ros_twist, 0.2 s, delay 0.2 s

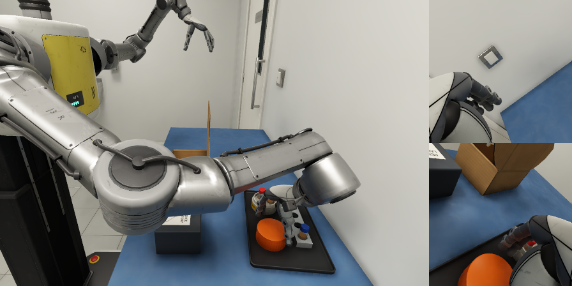R 678 -221 53, 0 0 -100, -36 93 0, 95, tips 10 -4 134, 25 107 135, 7 108 135, -11 44 71. L 448 506 463, 0 0 -100, -100 0 0, 104, tips 9 10 133, 25 -112 135, 6 -113 135, -11 -113 131. Base. Camera 492 -668 480, 4 92 -40, 100 -3 4

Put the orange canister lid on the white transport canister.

right_twist: {linear: {x: 0.002, y: 0.000, z: -0.003}, angular: {x: 0.00, y: 0.00, z: 0.00}}
right_gripper: {position: 0.097}
right_thumb: {thumb_x: 0.000, thumb_y: 0.000, thumb_z: 0.000}
right_index: {index_x: 0.000, index_y: 0.000, index_z: 0.000}
right_middle: {middle_x: 0.000, middle_y: 0.000, middle_z: 0.000}
right_ring: {ring_x: 0.000, ring_y: 0.000, ring_z: 0.000}
left_twist: {linear: {x: 0.000, y: 0.000, z: 0.000}, angular: {x: 0.00, y: 0.00, z: 0.00}}
left_gripper: {position: 0.104}
left_thumb: {thumb_x: 0.000, thumb_y: 0.000, thumb_z: 0.000}
left_index: {index_x: 0.000, index_y: 0.000, index_z: 0.000}
left_middle: {middle_x: 0.000, middle_y: 0.000, middle_z: 0.000}
left_ring: {ring_x: 0.000, ring_y: 0.000, ring_z: 0.000}
cmd_vel: {linear: {x: 0.000, y: 0.000}, angular: {z: 0.00}}
